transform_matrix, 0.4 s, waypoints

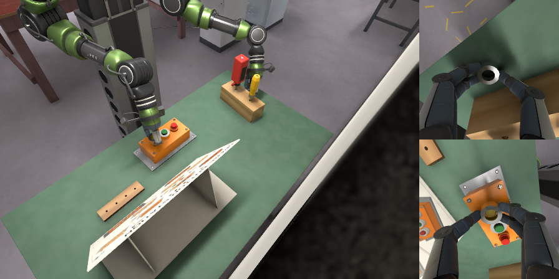R 322 -199 942, -4 2 -100, -95 31 5, 27, tips 0 -21 144, 12 23 146, -12 24 147. L 371 305 871, 0 0 -100, 79 -62 0, 28, tips 0 23 145, 12 -22 145, -12 -22 145. Base. Camera 777 -469 1604, -38 48 -79, 73 68 6
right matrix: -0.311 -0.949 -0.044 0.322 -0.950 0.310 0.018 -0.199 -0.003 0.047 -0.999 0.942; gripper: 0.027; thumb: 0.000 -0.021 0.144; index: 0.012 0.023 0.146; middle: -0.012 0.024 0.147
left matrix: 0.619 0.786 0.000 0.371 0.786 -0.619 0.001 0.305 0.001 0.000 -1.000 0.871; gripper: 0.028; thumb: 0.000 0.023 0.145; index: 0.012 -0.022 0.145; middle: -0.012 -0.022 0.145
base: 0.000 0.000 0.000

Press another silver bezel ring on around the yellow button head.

right matrix: -0.311 -0.949 -0.050 0.321 -0.950 0.310 0.025 -0.200 -0.008 0.055 -0.998 0.937; gripper: 0.013; thumb: 0.000 0.010 0.127; index: 0.012 -0.007 0.133; middle: -0.012 -0.007 0.134
left matrix: 0.618 0.786 0.000 0.371 0.786 -0.618 0.001 0.305 0.001 0.000 -1.000 0.871; gripper: 0.013; thumb: 0.000 -0.010 0.128; index: 0.012 0.006 0.133; middle: -0.012 0.007 0.132
